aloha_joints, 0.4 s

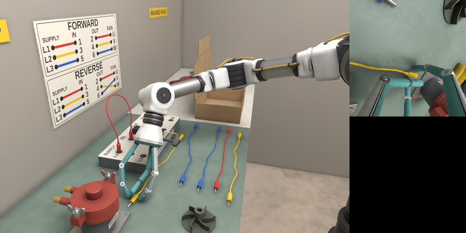R joints 75 30 -81 82 -86 60 139, 594 81 7, 5 54 -84, 7 84 54, 36, tips 0 33 181, 18 10 199, -18 10 199. Torso joints 288. Base. Camera 313 638 514, 27 -88 -40, -96 -29 0
[1.312, 0.527, -1.413, 1.427, -1.506, 1.047, 2.431, 0.21, 0.000, 0.033, 0.181, 0.018, 0.010, 0.199, -0.018, 0.010, 0.199, 0.288, 0.000, 0.000, 0.000]

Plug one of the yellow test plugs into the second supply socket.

[1.311, 0.527, -1.414, 1.427, -1.506, 1.046, 2.431, 0.05, 0.000, 0.029, 0.181, 0.006, 0.003, 0.197, -0.007, 0.004, 0.197, 0.289, 0.000, 0.000, 0.000]
